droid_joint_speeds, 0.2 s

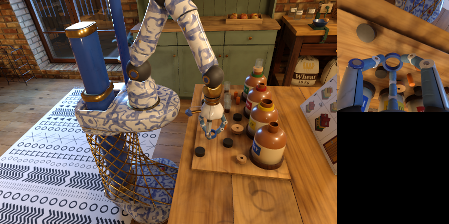R joints 8 21 -20 127 15 33 -119, 400 -155 61, 1 0 -100, 17 99 0, 42, tips 0 -29 146, 25 14 146, -25 15 146. Torso joints 522. Base. Camera 399 -843 657, -19 79 -58, 98 19 -8

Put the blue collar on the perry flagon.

[-0.19, -0.36, -0.20, -0.31, -0.26, 0.60, 0.33, 0.81, 0.000, 0.000, 0.000, 0.000, 0.000, 0.000, 0.000, 0.000, 0.000, -0.001, 0.000, 0.000, 0.00]
